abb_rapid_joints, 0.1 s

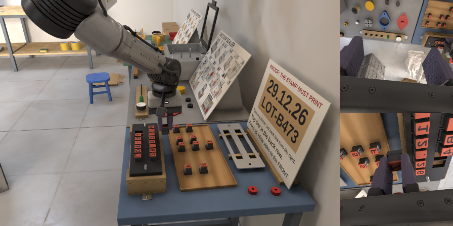R joints 36 82 -83 121 55 -56 135, 281 -419 117, 0 -1 -100, -100 -9 0, 17. L joints 97 8 -82 97 98 -98 90, 444 -63 483, 0 0 -100, 0 -100 0, 94. Torso joints 416. Base. Camera 274 -1141 546, 3 88 -48, 100 -3 0
T_ROB_R: MoveAbsJ [36.2,81.6,-83.2,121.0,54.7,-56.2,135.2], vmax, fine, tool0;
T_ROB_R: g_MoveTo 17.0;
T_ROB_L: MoveAbsJ [97.1,8.5,-81.9,97.0,98.3,-98.1,89.7], vmax, fine, tool0;
T_ROB_L: g_MoveTo 94.0;
Set_torso [416.2];
Set_base [0.0,0.0,0.0];

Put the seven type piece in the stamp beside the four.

T_ROB_R: MoveAbsJ [31.8,84.3,-85.0,128.0,47.3,-55.0,143.3], vmax, fine, tool0;
T_ROB_R: g_MoveTo 0.0;
